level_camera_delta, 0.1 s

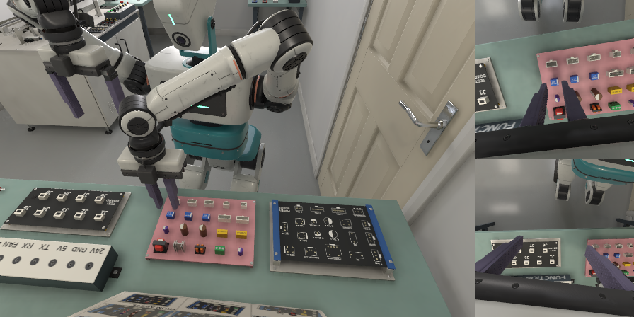R -345 342 524, 0 100 0, 97 0 -25, 128. L -185 508 379, 0 100 0, 100 0 -8, 29. Base. Camera 583, -1 69 73, 100 1 0

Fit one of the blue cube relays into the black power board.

R500500500 L500507500500500500500 B500500500
